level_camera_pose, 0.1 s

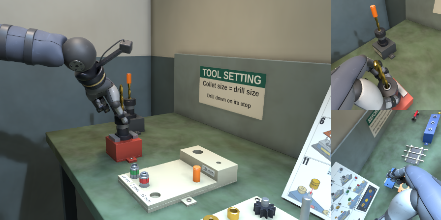R 296 -50 96, 32 66 68, 67 35 -65, 96, tips 15 -12 123, 21 106 124, 4 106 125, -13 107 122, -28 104 102. L -116 200 726, 40 91 9, 22 0 -98, 34, tips 19 -21 125, 24 -70 125, 5 -71 125, -10 -43 56, -22 -41 51. Camera 1169, 0 24 97, 100 -1 0
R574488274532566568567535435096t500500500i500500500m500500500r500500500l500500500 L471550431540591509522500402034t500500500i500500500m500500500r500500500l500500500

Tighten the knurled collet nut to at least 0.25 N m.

L471550431540591509522500403038t500503500i500497500m500497500l501500500
